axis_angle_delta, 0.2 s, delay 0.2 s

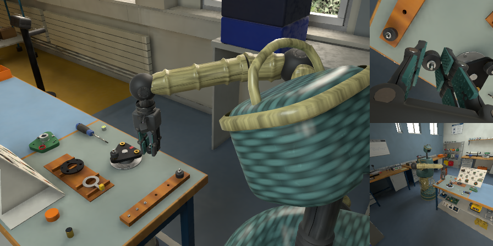R 672 -349 126, -1 -1 -100, 96 29 -1, 27. Base. Camera 6 331 805, 51 -68 -53, -81 -58 -3

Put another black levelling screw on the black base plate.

position: 6.9 -1.9 0.7; rotation: 0.00 -0.01 1.00 41.4; gripper: 0.0
base: 0.0 0.0 0.0
